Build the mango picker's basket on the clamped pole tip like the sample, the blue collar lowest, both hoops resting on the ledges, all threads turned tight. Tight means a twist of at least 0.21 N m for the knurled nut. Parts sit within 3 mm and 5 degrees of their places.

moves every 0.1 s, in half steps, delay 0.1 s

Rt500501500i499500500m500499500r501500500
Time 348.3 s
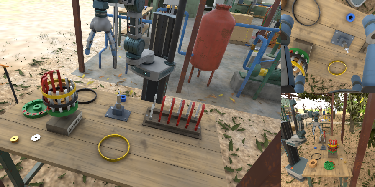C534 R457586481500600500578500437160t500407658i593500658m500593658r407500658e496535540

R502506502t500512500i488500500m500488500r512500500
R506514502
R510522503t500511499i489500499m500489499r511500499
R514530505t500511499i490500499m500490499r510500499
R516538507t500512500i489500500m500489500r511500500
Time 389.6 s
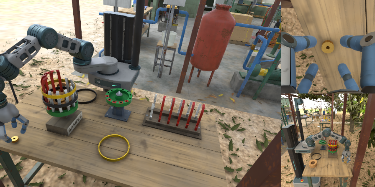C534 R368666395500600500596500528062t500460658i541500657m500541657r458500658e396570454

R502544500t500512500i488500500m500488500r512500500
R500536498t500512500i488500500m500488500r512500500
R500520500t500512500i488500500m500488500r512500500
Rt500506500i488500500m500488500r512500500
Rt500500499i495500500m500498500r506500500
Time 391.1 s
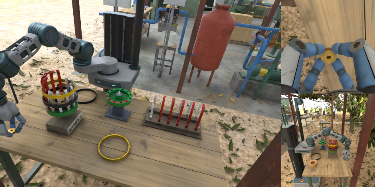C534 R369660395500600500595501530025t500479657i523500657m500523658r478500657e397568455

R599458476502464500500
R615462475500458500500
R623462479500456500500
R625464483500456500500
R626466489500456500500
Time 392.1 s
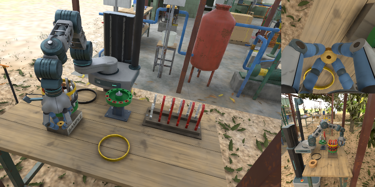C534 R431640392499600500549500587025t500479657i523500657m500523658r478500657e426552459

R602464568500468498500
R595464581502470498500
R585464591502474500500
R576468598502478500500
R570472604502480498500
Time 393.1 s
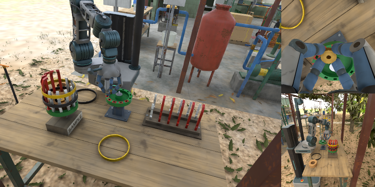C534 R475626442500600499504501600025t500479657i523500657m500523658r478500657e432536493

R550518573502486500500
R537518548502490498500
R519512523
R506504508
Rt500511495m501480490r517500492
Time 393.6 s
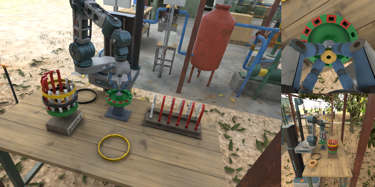C534 R485630456500600500495500600025t500479657i523500657m500523658r478500657e432536496

hold
hold
R500504500
R500508500
R498512500
R498512500
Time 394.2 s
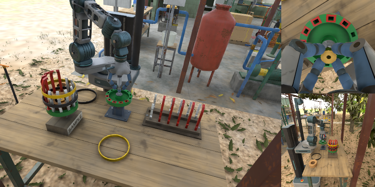C534 R485631456500600500495500600025t500479657i523500657m500523658r478500657e432536496

R500510500
R500510500
R500510500
R500510500
R500510500
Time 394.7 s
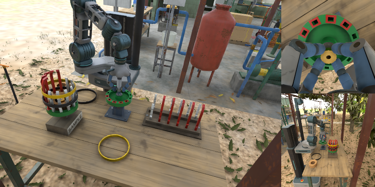C534 R485634456500600500495500600025t500479657i522500657m500523657r478500657e433536495

R500510500
R500510500
R500510500
hold
R500502498
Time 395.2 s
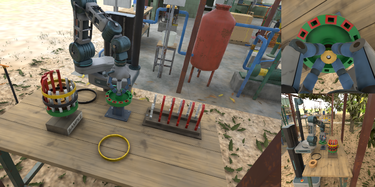C534 R485636456500600500495500600025t500479657i522500657m500523658r478500657e434536495

hold
hold
R500500500
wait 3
R498500498500546500500t500510496m501481490r516500492
R498502498500592500500t500509496i484500492m501482491r515500493
R498502498500612500500t500508497i485500493m501483492r514500494
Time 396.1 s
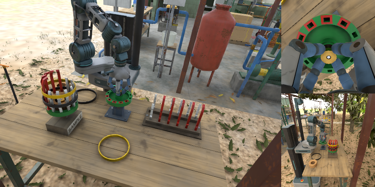C534 R485637456500600500517500598025t500479657i522500657m500523657r478500657e434536495

R498500498500616500500i486500493m501484492r513500494
R498502500500616500500m501484492
R498502500500616500500t500507497i487500493m501484492r512500494
R498502500502614500500i487500494m501485493
R498502500502614500500m501485493
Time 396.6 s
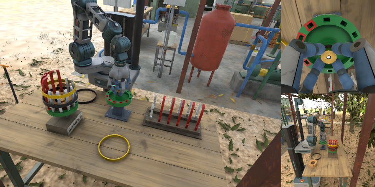C534 R484637456500600500594500533026t500479657i523500657m500523657r478500657e434536495

R498500500500614500500m501485493r511500495e502506508
R498500502500614500500m501485493
R500502502500614500500m501485493
R500502500502614500500
R500500500500614500500
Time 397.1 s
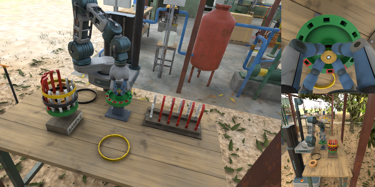C534 R484637457500600500575500434026t500479657i523500657m500523657r478500657e435537496

R500502500500614500500
R502502500500614498500
R502502500500614498500e503506512
R502500500500614500500
R502502500500614500500
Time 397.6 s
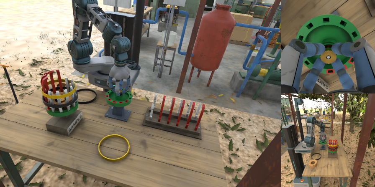C534 R484637457500600500480500402026t500479657i523500657m500523657r478500657e435538498

R502502498500614500500
R502500498500614500500
R502502498500614500500e500498496
R502502498498614500500
R500502498498614500500
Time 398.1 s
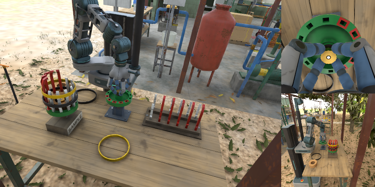C534 R485637457500600500405500469026t500479657i523500657m500523657r478500657e436539498

R500500498500608500500
R500502498500568500500
R500502498500526500500
hold
hold
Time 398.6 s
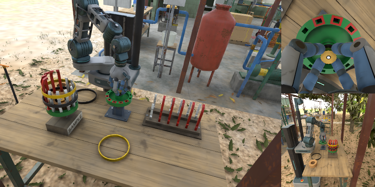C534 R485637457500600500405500531026t500479657i523500657m500523657r478500657e436539499

R500500500500500500500
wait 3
R500500498500496500500t500506498i490500496m501488494r510500496
R500502498500494500500t500502499i496500498m500495498r504500498
R498502498500494500500t500499500i501500500m500501500r499500500
R498502498500488500500t500497500i503500500m500503500r497500500
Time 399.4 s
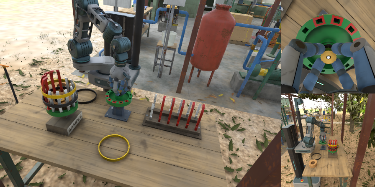C534 R485637457500600500404500529026t500478657i523500657m500524657r477500657e436539498

R498502500500450500500t500495500i505500500m500505500r496500500
R498500500500410500500
R500500500500390500500t500497500i502500500m500502500
R500500500500386500500t500498500i501500500
R500500500500386500500r499500500
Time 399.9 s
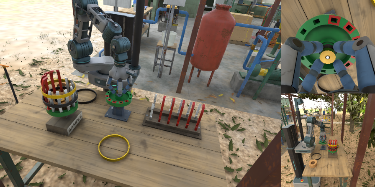C534 R484637456500600500404500473037t500473657i528500657m500529657r473500658e435538497

R500500500500386500500
R502500500500386500500
R500500500500386500500
R500500500500386500500
R500500500500386500500
